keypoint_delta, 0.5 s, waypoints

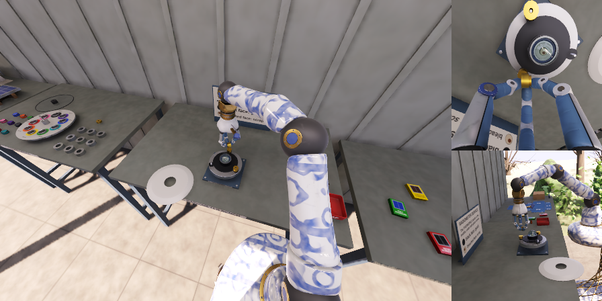R 9 536 533, 0 100 0, -99 1 15, 8, tips 0 -16 146, 13 7 147, -4 2 145. Base. Head 17 48. Camera 672, 0 74 67, 100 0 0

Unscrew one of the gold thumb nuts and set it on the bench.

R574509521483499486520499514t500510495i488489492m507496496 B500500500 E499500
